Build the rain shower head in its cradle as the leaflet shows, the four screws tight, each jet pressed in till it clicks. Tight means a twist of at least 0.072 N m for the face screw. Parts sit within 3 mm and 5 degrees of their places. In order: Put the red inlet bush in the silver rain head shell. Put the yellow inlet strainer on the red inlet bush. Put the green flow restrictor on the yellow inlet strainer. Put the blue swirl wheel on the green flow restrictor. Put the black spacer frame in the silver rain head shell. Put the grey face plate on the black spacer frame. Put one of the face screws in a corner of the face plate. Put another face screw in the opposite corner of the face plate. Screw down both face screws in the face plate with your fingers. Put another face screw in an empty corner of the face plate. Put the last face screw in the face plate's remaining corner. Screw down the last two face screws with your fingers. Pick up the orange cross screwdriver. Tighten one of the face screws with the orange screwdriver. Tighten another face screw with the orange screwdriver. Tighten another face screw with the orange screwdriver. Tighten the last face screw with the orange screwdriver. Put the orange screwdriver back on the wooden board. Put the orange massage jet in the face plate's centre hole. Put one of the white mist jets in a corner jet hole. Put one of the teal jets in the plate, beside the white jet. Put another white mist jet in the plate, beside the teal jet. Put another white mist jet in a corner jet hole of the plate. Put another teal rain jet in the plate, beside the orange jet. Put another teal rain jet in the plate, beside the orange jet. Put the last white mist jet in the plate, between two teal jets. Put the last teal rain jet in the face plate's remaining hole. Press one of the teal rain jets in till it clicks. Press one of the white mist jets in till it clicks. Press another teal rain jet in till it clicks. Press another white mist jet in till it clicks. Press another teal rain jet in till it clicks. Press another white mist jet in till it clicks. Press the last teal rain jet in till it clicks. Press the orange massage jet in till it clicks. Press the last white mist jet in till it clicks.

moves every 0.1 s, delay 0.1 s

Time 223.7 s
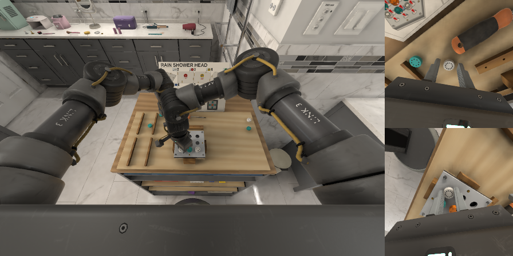C554 R483643319500600500430500571024e537549328 L460659377500600500570500429042e432559331 E500554

L500500500
hold
hold
R500500500500500500510 L500500500500500500478
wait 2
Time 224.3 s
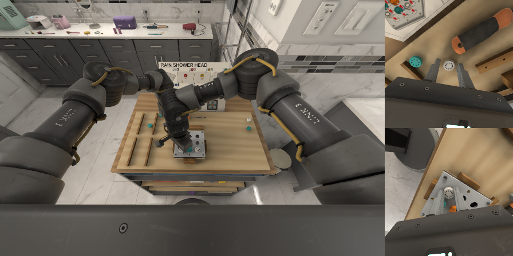C554 R483644319500600500430500571024e537550328 L460659377500600500570500429033e431559331 E500554

hold
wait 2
L500499499500500500494
hold
hold
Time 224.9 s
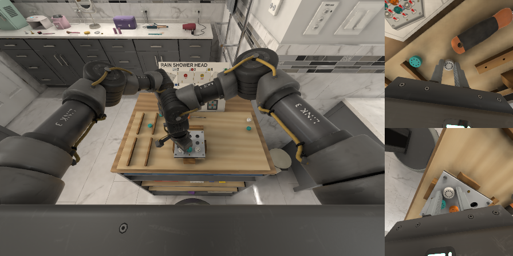C554 R483644319500600500430500571034e537550328 L460659377500600500570500429025e431559331 E500554

L500500500
hold
hold
L500500500
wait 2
R508490503500500500507 L502488496
R518481507e521482505 L506476490
R534484514e534482506 L513469478
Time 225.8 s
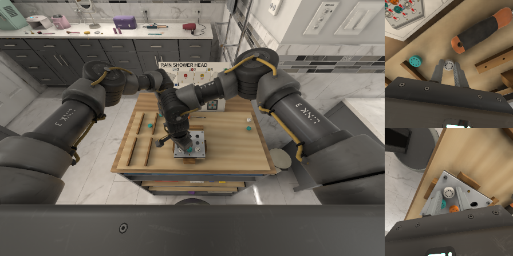C554 R484642319500600500430500571035e539549328 L461657377500600500570500429025e431558331 E500554

R547494519 L520471466e486472500
R554500522 L523472461
R556501524 L525472460
R555503524 L526476458
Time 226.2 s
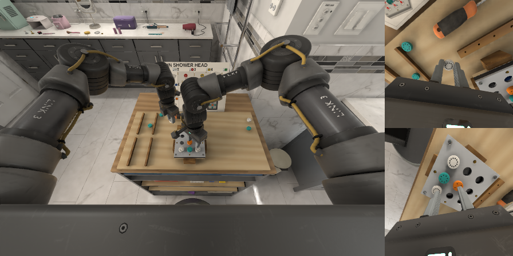C554 R501638327500600500430500571041e556544331 L467645365500600501570501429025e425547331 E500554

R554503523 L526480457
R553505522 L526488456
R554507522 L525496458e514496500
R553508523e543500490 L518507469e513504501
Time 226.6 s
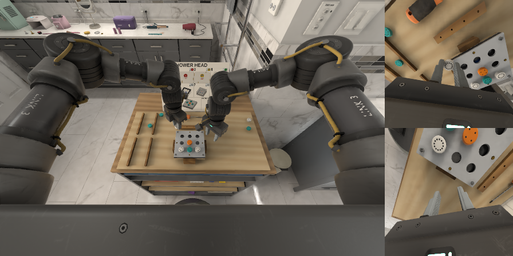C554 R523640336500600500430500571041e577544330 L478637348500600501570500429025e425542331 E500554

R554509523e539499489 L510515482
R553509524 L504513493
R553510523
R553509523
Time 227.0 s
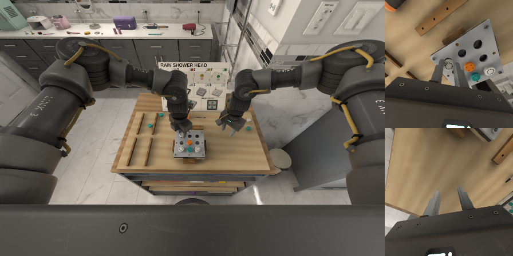C554 R545644346500600500430500571041e594544325 L483641339500600500570500429025e429545331 E500554

R553509522
R554510522
R552509522e519503490
R543508518e513501493
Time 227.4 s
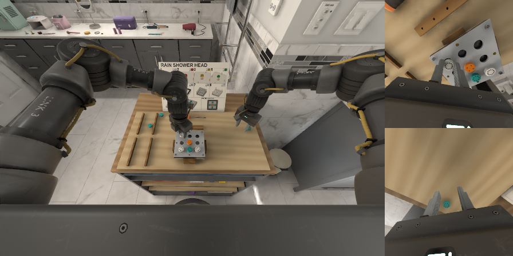C554 R567648355500600500430500571041e606547320 L483641339500600500570500429025e429545331 E500554

R530505514
R517503507
hold
hold
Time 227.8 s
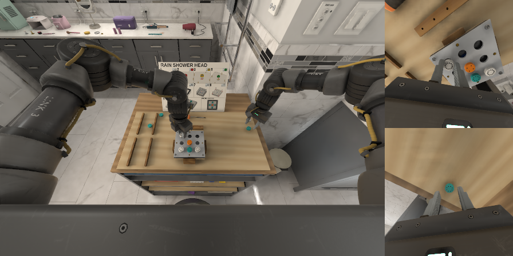C554 R581650361500600500430500571041e610547318 L483641339500600500570500429025e429545331 E500554

R499499500
hold
hold
R500510501 L499501500
R500519502 L499502500
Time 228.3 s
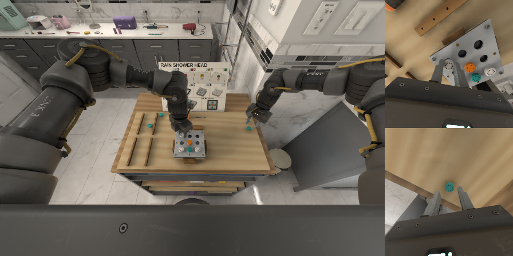C554 R581650361500600500430500571041e610547318 L483641339500600500570500429025e429545331 E500554

R500522501 L499502501
R500518501 L500502501
R500511500 L500503500
L500503499
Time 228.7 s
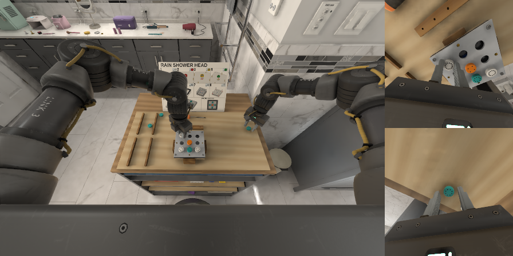C554 R581658362500600500430500571041e608553319 L483642339500600500570500429025e429546331 E500554

L500503499
L500503500
hold
hold
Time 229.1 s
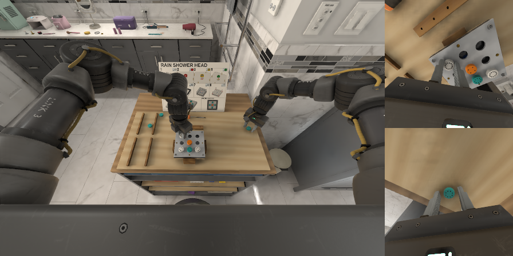C554 R581659362500600500430500571041e608554319 L483644339500600500570500429025e429547331 E500554

hold
R500500500500500500478 L500500499500500500511
hold
hold
hold
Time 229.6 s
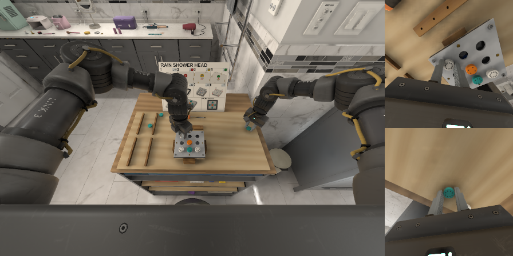C554 R581659362500600500430500571025e608554319 L483644339500600500570500429033e429547331 E500554

hold
hold
R500500500500500500494
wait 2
R494488497 L494490503500502500506
R485478494 L486482507500506500500
R470476488 L473484514500511500500
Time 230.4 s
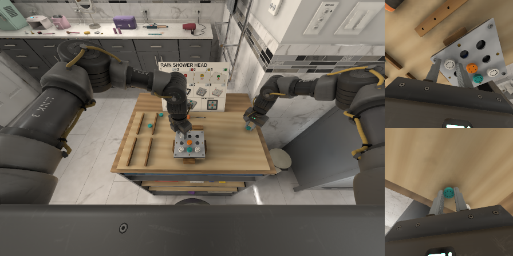C554 R580656361500600500430500571024e608553319 L481641340500600500569500427042e428546331 E500554

R456483482 L462495518500516500500
R449486480e483492509 L456503522500518500500
R448487480e478491511 L456507524500519500500e471496495
R450488479e475492511 L457510523500519500500e473497495
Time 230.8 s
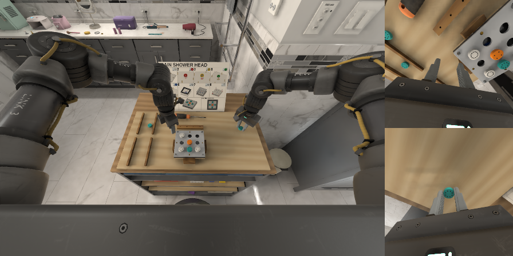C554 R563648354500600501430500571024e605547321 L467639348500600500551500414042e417541330 E500554

R450487479e472493512 L457511523501519500500e477500495
R450488478e469495512 L457513522501519500500
R449486479e468494511 L457513522500519500500
R449487479e465494510 L456514522500519500500
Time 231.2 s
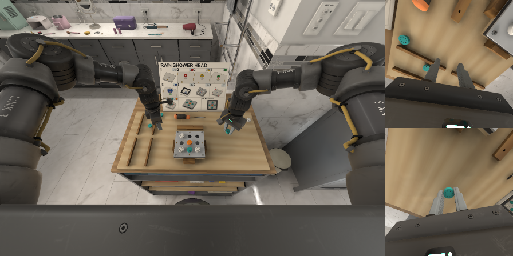C554 R542644346500600501430500571024e593546326 L449645357500600500525500403042e407542328 E500554

R450488479e461495509 L459514522500518500500
R449487480e457494508 L466509519501515500500
R449488479e456495507 L476507513501511501500e490509498
R450492478e455498505 L487504506501506501500e493508499
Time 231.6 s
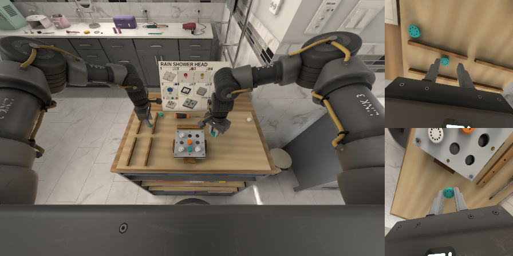C554 R521637337500600500430500571024e577541329 L433648365500600500502500400042e401543326 E500554

R452497480e457501503 Le497503500
R465508485 L500500500500500500500
R481515492
R493513497
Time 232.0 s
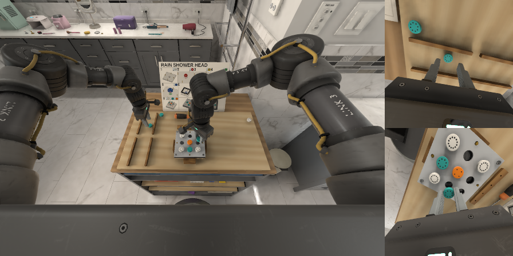C554 R504639330501600500430500571024e560543331 L431650367500600500499500400042e400546326 E500554

hold
L501500499
hold
hold
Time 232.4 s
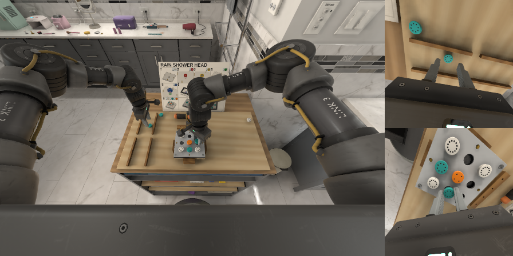C554 R503641330500600500430500571024e557546331 L431650366500600500499500400042e399546326 E500554

R500501499 L500510501
R501502499 L501519502
R501502499 L501523502
R500502499 L501518501
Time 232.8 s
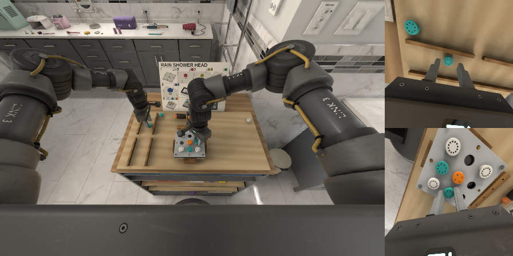C554 R503642329500600500430500571024e557546331 L431655367500600500499500400042e400549326 E500554

R500503499 L500511500
R500503499
R500503500
R500503500
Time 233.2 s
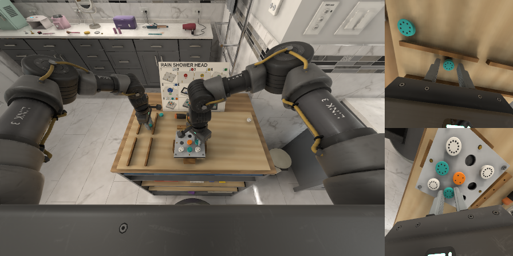C554 R503643329500600500430500571024e558547331 L431659367500600500499500400042e402553327 E500554

hold
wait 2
R500500500500500500510 L500499500500500500478
hold
hold
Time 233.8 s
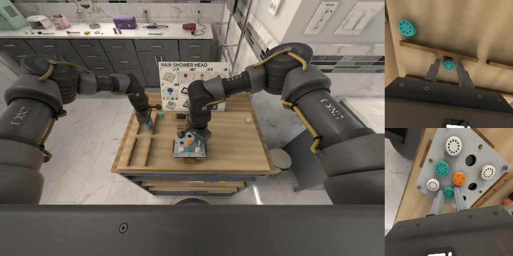C554 R503643329500600500430500571024e557548331 L431659367500600500499500400042e401553327 E500554

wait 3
L500500500500500500494
hold
hold
R508489504500500500507 L502488498500499500500
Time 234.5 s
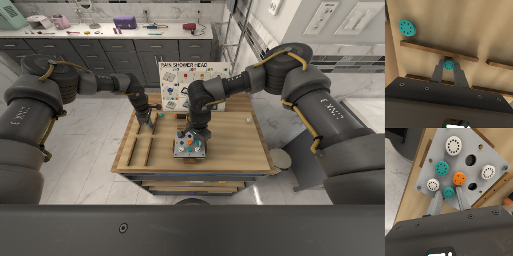C554 R503643329500600500430500571034e557548331 L431659367500600500499500400025e402553327 E500554

R517481510 L507476496500497500500
R532485518 L522473490500492500500
R545496525 L537477483500487500500
R553504529e546497496 L547480479499484500500
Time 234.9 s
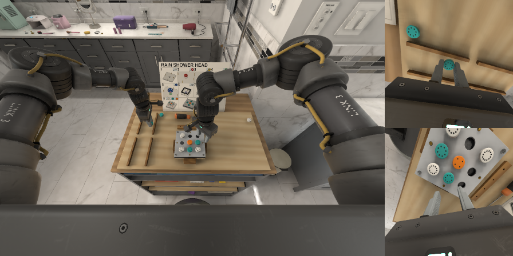C554 R512638334500600500430500571041e565544331 L437650364500600501507501400025e401548327 E500554

R554506531e542498494 L548481479499483500500
R551507530e538500493 L547482479499483500500
R550508529e535501492 L545482479500483500500
R549508529 L546482479500483500500e529493506
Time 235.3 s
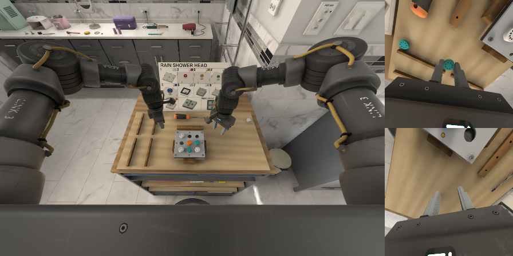C554 R533641347500600500430500571041e582544329 L456643356500600500531500405025e408546328 E500554

R551508529500500500500 L547486478500483500500e532493505
R551508529 L549490478499483500500
R551509529 L549494478499482500500e539496503
R551508531 L549495478500482500500e542494502
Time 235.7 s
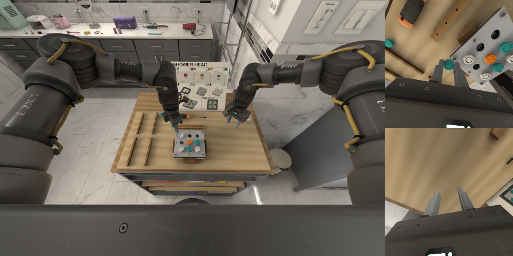C554 R554644359500600499430500571041e594544325 L476637347500600500553500415025e421543331 E500554

R550509529 L545500479500483500500e538499501
R551509529 L532509484500488499500e529509500
R548509528 L517516491500493499500
R540507524e500513500 L506513497
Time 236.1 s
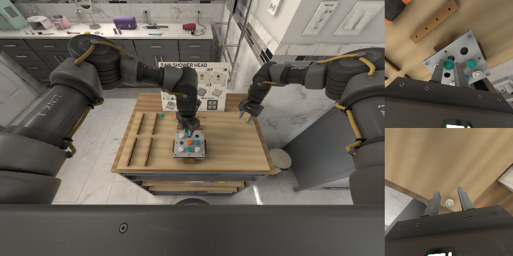C554 R575649371500600499430500571041e598547324 L492639340500600500569500428025e437543331 E500554

R528504518e499513501
R516502510
hold
hold
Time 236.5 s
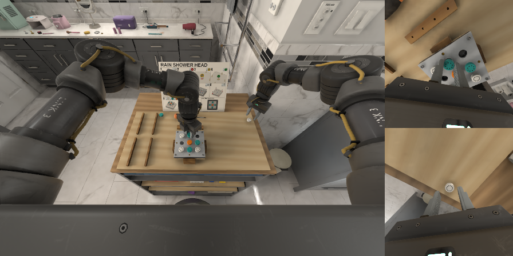C554 R586650377500600499430500571041e598552323 L493641339500600500570500429025e438546331 E500554

L500500500
hold
R500506501 L500501501
R500515501 L499502501
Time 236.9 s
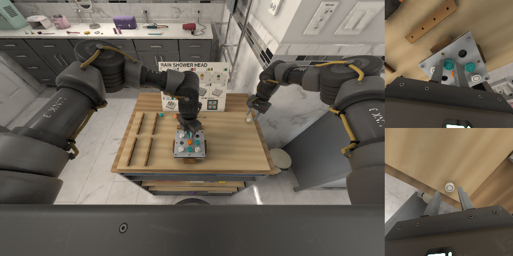C554 R586650377500600500430500571041e598552324 L493641339500600500570500429025e438546331 E500554

R500521501
R500520501 L500502500
R500515501 L500503500
L500503500
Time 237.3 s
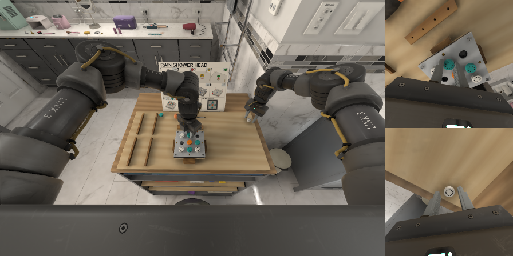C554 R586658378500600499430500571041e596557324 L493642339500600500570500429025e438546331 E500554

L500503500
L500503499
hold
hold
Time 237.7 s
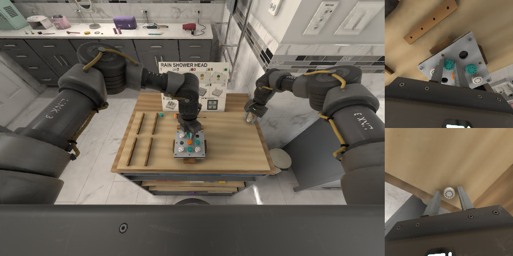C554 R586659378500600500430500571041e595558325 L493643339500600500570500429025e439547331 E500554

hold
hold
R499500500500500500478 L500500500500500500511
hold
hold
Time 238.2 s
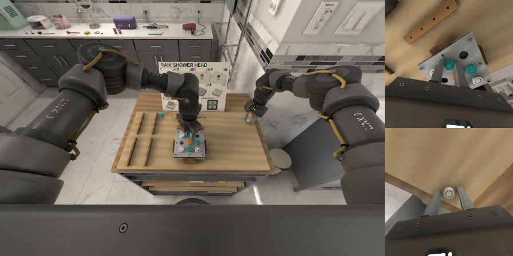C554 R586659378500600500430500571040e595558325 L493643339500600500570500429025e439548331 E500554

hold
hold
L500500500
R500500499500500500494
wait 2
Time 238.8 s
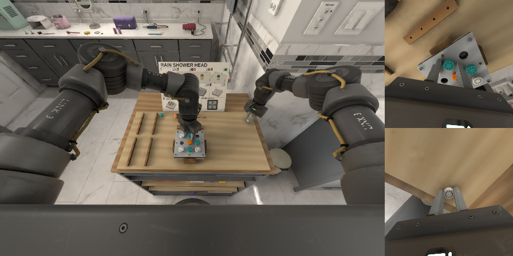C554 R586659378500600500430500571025e595559325 L493643339500600500570500429036e439548331 E500554

R500500500
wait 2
R495489497 L494490506500503500506
R487479494 L487481513500506500500
R473478488 L475484525500511500500
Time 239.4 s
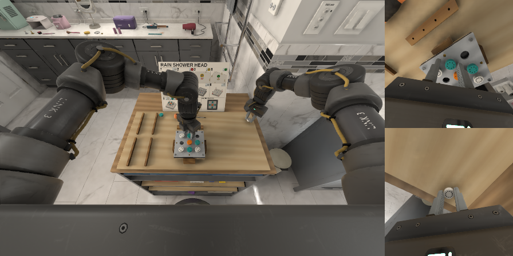C554 R585656377500600500430500571025e596557324 L491641341500600500568500427042e438547331 E500554

R459484481 L465495535500516500500
R452487478 L459504541500519500500
R451488479 L459506542500519500500e483495499
R452489478 L460509542500519500500
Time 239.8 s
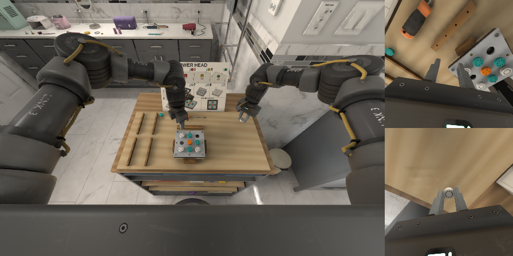C554 R568649370500600500430500571025e598551324 L478639355500600500550500413042e430543331 E500554

R454489477e486492506 L461510540500519500500
R453488477e483491507 L461513539500519500500
R451488477e478494507 L461514540501519500500
R451490477e477495507 L461516541501518500500e503525501
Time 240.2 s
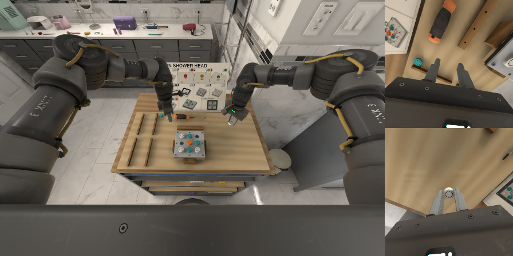C554 R549645361500600500430500571025e592549326 L461644372500600499525499403042e426544331 E500554

R452488479 L462514540501518500500e507532502
R453489478 L469513531500515500500e514531501
R452488478 L477509523501511501500e516522499
R453490477e463491505 L489505512501506501500
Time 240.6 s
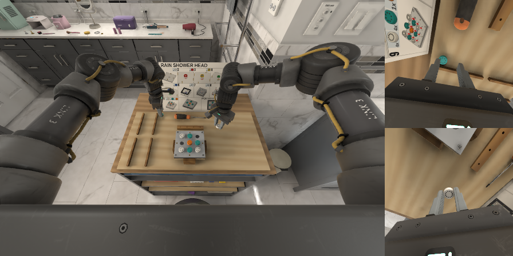C554 R529640352500600500430500571025e582546329 L447649386500600499503499400042e429554331 E500554

R453491477e460487504
R452494477500500500500e460493503 L500499500
R454498479e462500502
R468509485e472508501 L500501500500500500500
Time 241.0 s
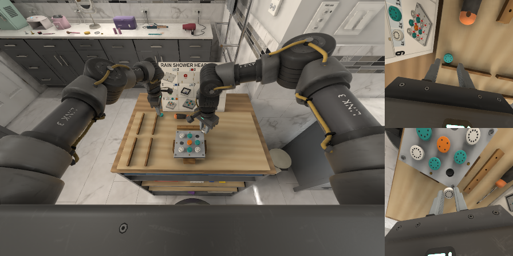C554 R509637343500600500430500571025e565543331 L445650389500600500499500400042e432557331 E500554

R483515492
R495513497
hold
hold
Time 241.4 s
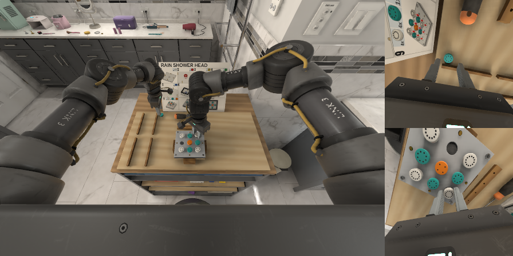C554 R503642339500600500430500572025e557546331 L445650389500600500499500400042e433558331 E500554

hold
hold
R500501499 L500510500
L501519501
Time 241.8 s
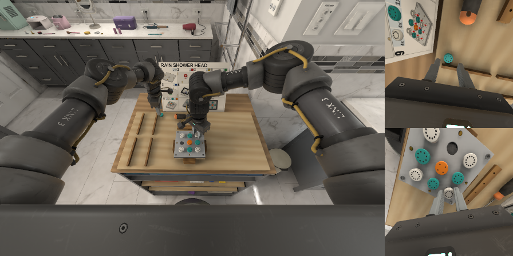C554 R503642339500600500430500571025e557546331 L445650389500600500499500400042e433558331 E500554

R501502499 L502522501
R500502499 L502518502
R500503499 L500511501
R500503500
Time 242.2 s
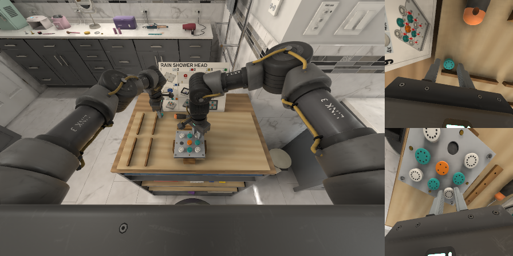C554 R503643339500600500430500571025e557547331 L446659389500600499499499400042e437565330 E500554

R500503500
R500503500
hold
hold
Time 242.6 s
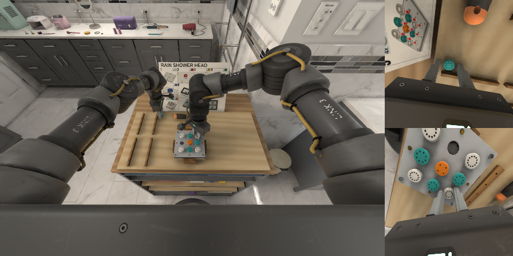C554 R503644339500600500430500571025e557548331 L446659389500600500499500400042e438566330 E500554

hold
R500500500500500500510 L500500500500500500478
hold
hold
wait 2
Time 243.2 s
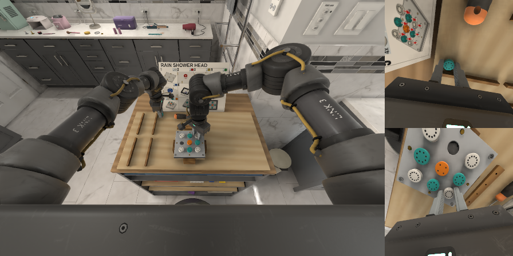C554 R503644339500600500430500571027e557548331 L446659389500600500499500400025e438566330 E500554

hold
L500500499500500500494
hold
hold
hold
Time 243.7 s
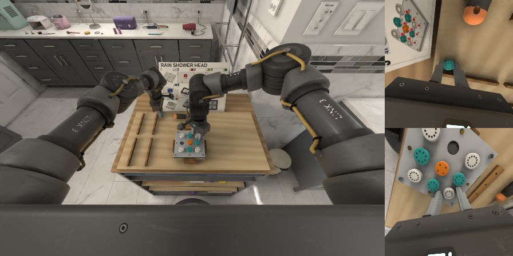C554 R503644339500600500430500571035e557548331 L446659389500600500499500400025e438566330 E500554

R507489500 L503489495500498500500
R516479499 L507478488500495500500
R532479499 L515473475500491500500
R546487498 L523477461499487500500
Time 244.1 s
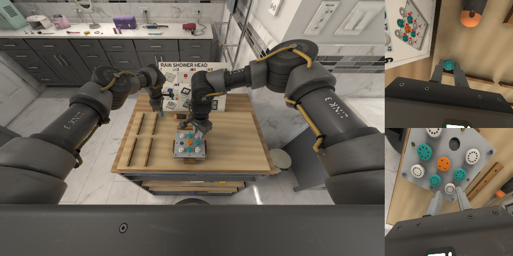C554 R506640339500600500430500571035e560545331 L447655387500600500502500400025e432561330 E500554

R556492499 L528478456500484500500
R557493499 L529480456500484500500
R557494499 L528481455499483499500e483486498
R553494499 L527482455499483499500e494483499
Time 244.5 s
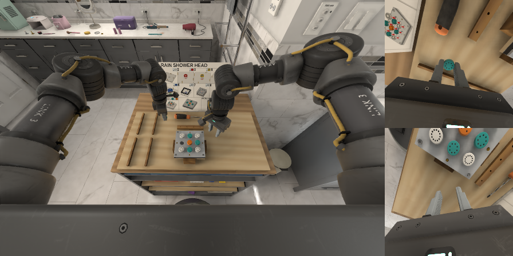C554 R526635339500600500430500571035e581541329 L457646371499600501523501403025e418553331 E500554

R544494499 L527483454499483500500e502479499
R532495499 L528485453499483500500e508480500
R518500498 L527492451498483500500e511488500
R506498501e503495497 L528492453499482500500e516487502
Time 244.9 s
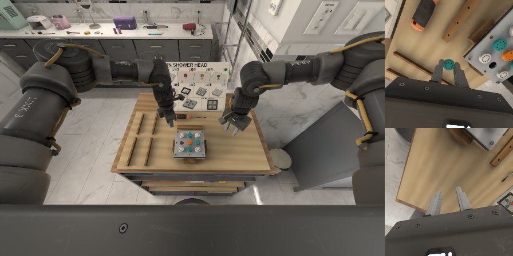C554 R545632338500600500430500571035e598539323 L468638353500600501545501411025e417544330 E500554

L528497453499482500500e520494502
L526501455499483500500e524500502
L519510467499488500500
L512516481499493500500
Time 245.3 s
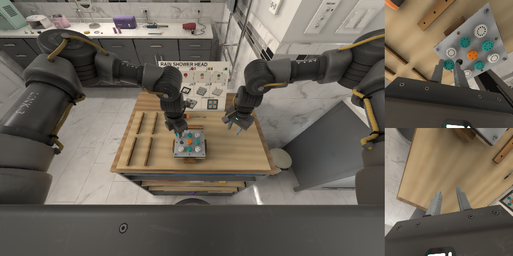C554 R546632338500600500430500571035e599537322 L480636334500600501566501424025e425541331 E500554

L505513493
hold
hold
hold
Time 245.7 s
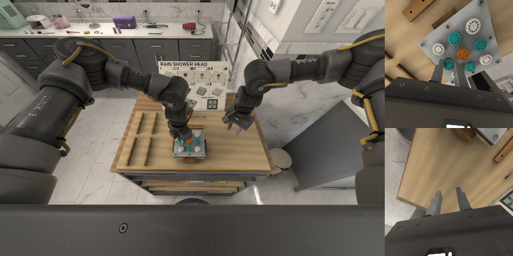C554 R546632338500600500430500571035e599537322 L483640329500600500570500429025e428545331 E500554

hold
L500500500
hold
L500502501
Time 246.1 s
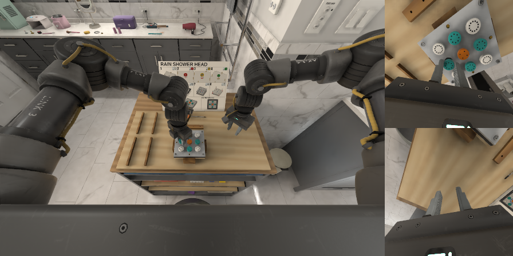C554 R546632338500600500430500571035e599537323 L483640329500600500570500429025e428545331 E500554

L500503501
hold
L500502500
L500503500
